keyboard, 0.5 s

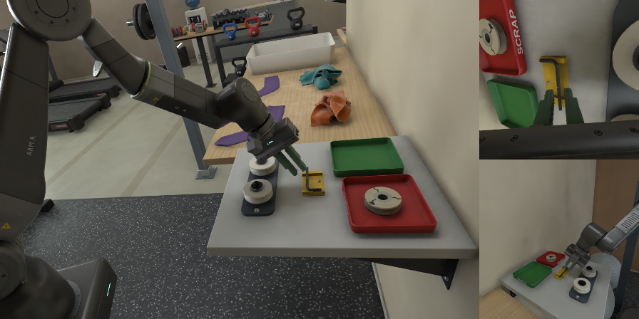R 66 417 595, 49 87 -8, -85 50 15, 14. Camera 467, -10 52 85, 98 19 0

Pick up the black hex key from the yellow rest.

> d12 f18 s2 e1
